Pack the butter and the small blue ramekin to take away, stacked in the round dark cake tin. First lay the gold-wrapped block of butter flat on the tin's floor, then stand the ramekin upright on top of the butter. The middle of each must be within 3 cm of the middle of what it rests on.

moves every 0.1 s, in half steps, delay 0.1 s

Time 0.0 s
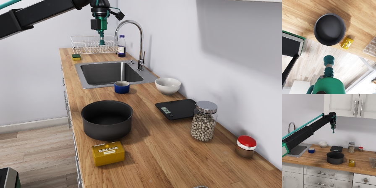C524 R465544456503599487585491449040e440505466

hold
R501510492500500496500
R504524479499500490500
R506548463500500482500
R509568447499498472500
R511582436496498466500
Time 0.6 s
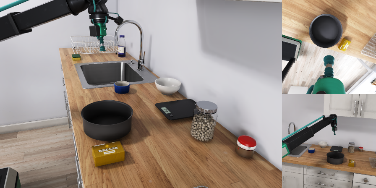C524 R466551450512598487584483449040e438510462

R513584432496500464500
R513588430496502464500
R513588428498502464500
R513586430501506470500
R513588428502510478500
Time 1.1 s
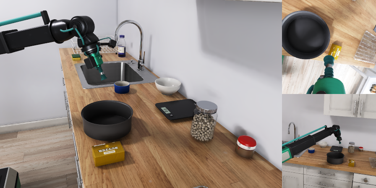C524 R469573433541590485575457449040e427533449

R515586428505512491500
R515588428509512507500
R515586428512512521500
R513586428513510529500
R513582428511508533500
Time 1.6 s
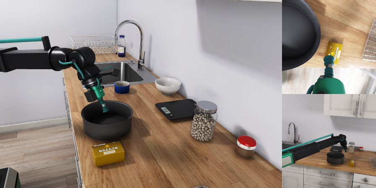C524 R473595415537592487570463439040e430553432

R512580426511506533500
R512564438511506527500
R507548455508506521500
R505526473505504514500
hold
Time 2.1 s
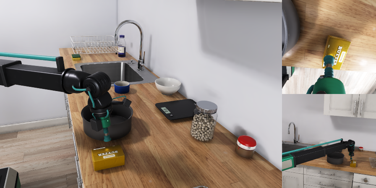C524 R476612400514599494572486433040e446565413

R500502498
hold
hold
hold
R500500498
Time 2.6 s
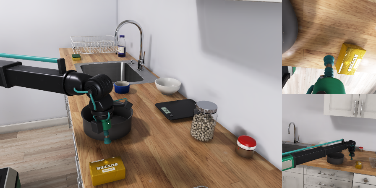C524 R476613399513599494572487432040e447566411

R502500482502500504500
R504502459503502508500
R506502439505506510500
R507506431505506512500
R507518435505506514500
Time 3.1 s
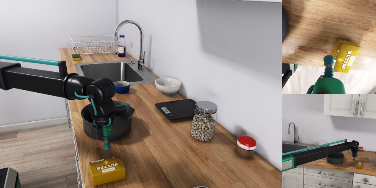C524 R477613390507600497571492430040e450566404

R504530445505506512460
R503534468505504508500
R501526488502502504500
R500516500
hold
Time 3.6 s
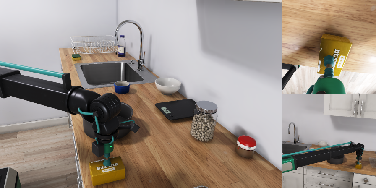C524 R478619380500600500569500428000e456572392

hold
hold
hold
R500486502
R500466502
R500436502
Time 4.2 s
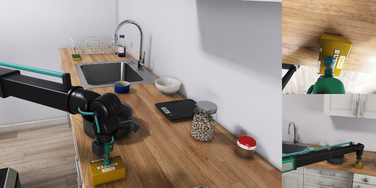C524 R478618381500600500569500428000e456572392

R499412506
R498406518500498500500
R497416530
R496440537500496500500
R497464530
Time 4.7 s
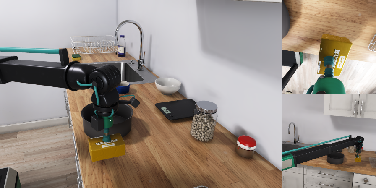C524 R478598385500600500570500429000e455554395

R498486518
hold
hold
hold
R498494516500498500500
R494490537500496500500
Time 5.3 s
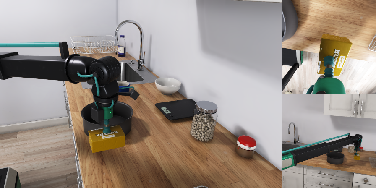C524 R477595388500600500571500429000e455550399

R491488567500494500500
R489492588500492500500
R488496600500490500500
R487496604500490500500
R487496610500490500500
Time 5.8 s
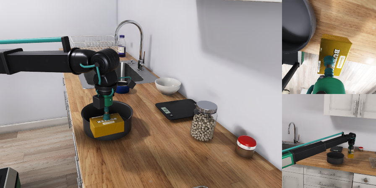C524 R475594408500600500575500434000e452549414

R487498610500492500500
R487502608500492500500
R487508608500490500500
R487522602500490500500
R487542592500490500500
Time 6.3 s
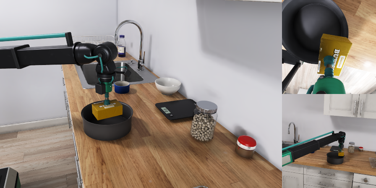C524 R471595435500600500581500441000e448550440

R491568571500490500500
R495584549500492500500
R498580520500494500500
R499566506
R500544500
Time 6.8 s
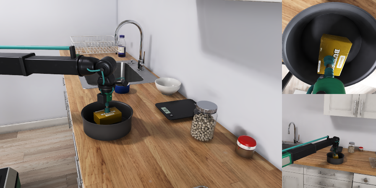C524 R469613449500600500584500446000e445565454

R500526500
R500510500
hold
hold
R500502500500500500530
hold
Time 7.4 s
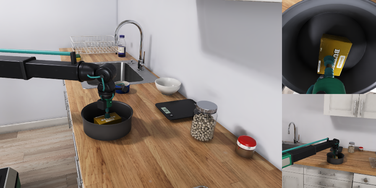C524 R469618449500600500585500447000e445571454

hold
hold
hold
hold
R500490500500500498500
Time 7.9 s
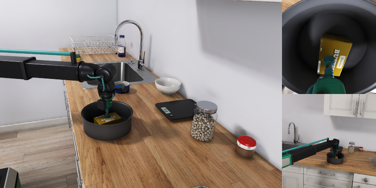C524 R469618449500600500585500447040e445571454

R500470500499498494500
R501444512497496488500
R503422532496496478500
R506426562495494472500
R507446588495490468500
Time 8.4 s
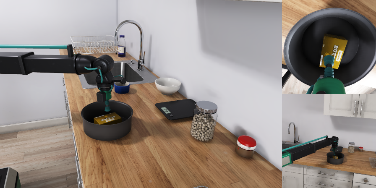C524 R470608451508600498585492448040e441563457

R511472605494486466500
R512488613494486464500
R512498613494486466500
R512502615496486466500
R512500613498486466500
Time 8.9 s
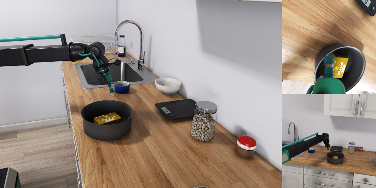C524 R472601477537593496584465459040e429559481

R512500613499486468500
R512500615500484478500
R512500617499484494500
R512502615499484512500
R514504613499484526500
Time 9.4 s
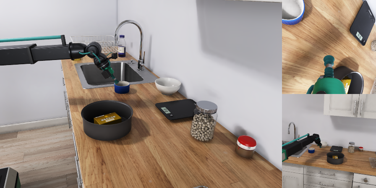C524 R474601507556583502579447470040e423563505

R514512611499486532500
R512520611498488534500
R510538599496488535500
R509560586496488537500
R506570560495492533500
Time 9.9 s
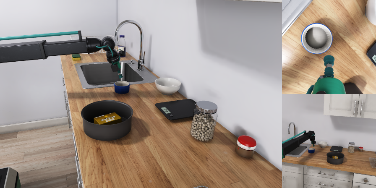C524 R477605535532595504593470481040e437562529

R503562532496496523500
R501538510497498512500
R500518500501500506500
hold
hold
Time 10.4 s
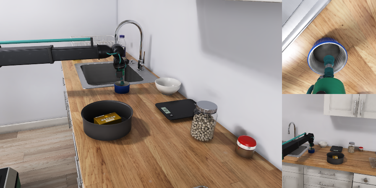C524 R478618543514599503598487486040e447571537

hold
R498512500499500506500
R498526498497500512500
R498538498496500519500
R498542498496500521460
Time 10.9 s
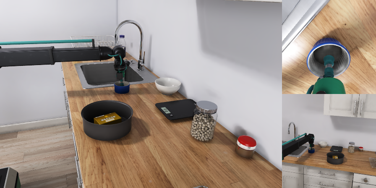C524 R478621543508600502599492486040e448573537

R498538500497500514500
R500526500
R500514500
hold
hold
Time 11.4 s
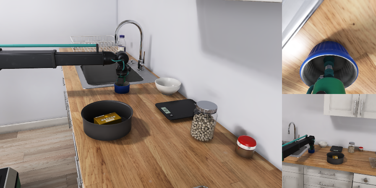C524 R477628543500600500599500486000e453580538

hold
hold
R500488500
R500468500
R500436498
R499412494
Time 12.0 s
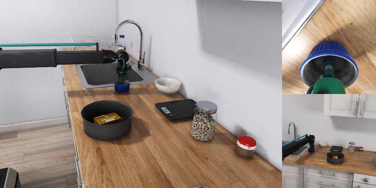C524 R477624543500600500599500486000e453577538

R498406482500502500500
R497416470500504500500
R496440464
R497464468500504502500
R498486482
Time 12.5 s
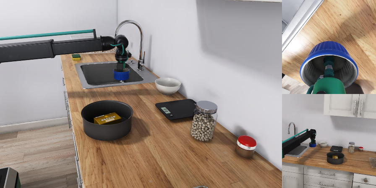C524 R477605537500600500599500484000e452560534

R499494494
R500498500
hold
R500498496
R498494480500502498500
R496490460500506498500
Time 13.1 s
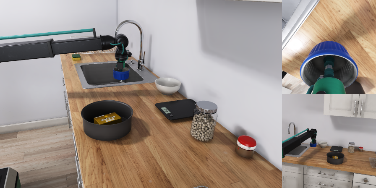C524 R477604535500600500598500483000e452558531

R495490428500510500500
R492494404500512500500
R491496390500512500500
R488498387500512500500
R490498384500514500500
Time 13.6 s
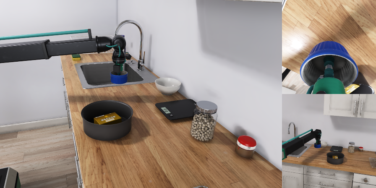C524 R475602514500600500596500474000e450557514

R490498384498514500500
R490498384498514500500
R488500385500514500500
R488500383500514500500
R490500382500514500500
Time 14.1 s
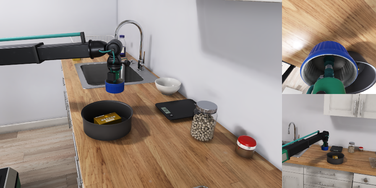C524 R473602484500600500592500462000e448557488

R490500384500514500500
R490506386500514500500
R490520386498514500500
R491536396498514500500
R495552428500512500500
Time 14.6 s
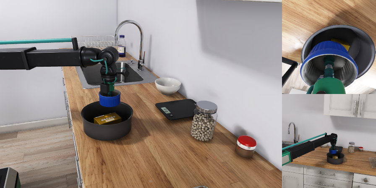C524 R470605454500600500587500451000e446558462

R496558462
R499548488
R500530496
R500514498
hold
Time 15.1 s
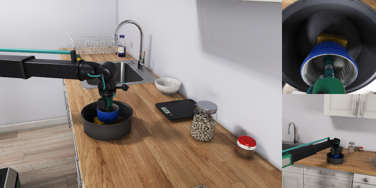C524 R470616447500600500585500447000e446569452

hold
R498504500500502500530
hold
hold
hold
R500500500
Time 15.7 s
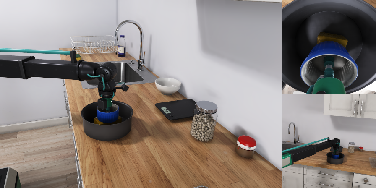C524 R470617447500600500584500446040e445570452

hold
R500490500
R500470500
R500446500497500494500
R498430500496500480500
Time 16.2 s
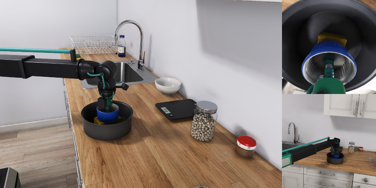C524 R470614447500600500584500446040e445567452

R492424503493500469500
R482426504490500463500
R475430507490500461500
R467436508490500461500
R459442510492500461500
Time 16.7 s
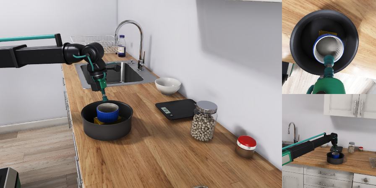C524 R467596448525597494581476447040e431553456

R453448511492500461500
R457458511492500465500
R467470508493500475500
R481484506496500484500
R492492503
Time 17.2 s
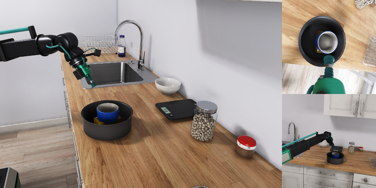C524 R456584450553584488569448450040e407548461

R498498500
hold
hold
hold
hold
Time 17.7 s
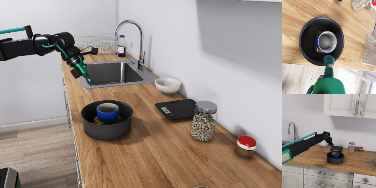C524 R455583450556582488568446450040e404548462

hold
hold
hold
hold
hold
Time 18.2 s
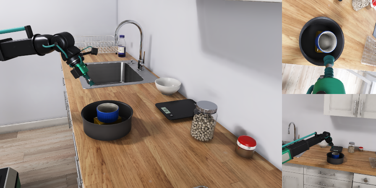C524 R455583450556582488568446450040e404548462

done
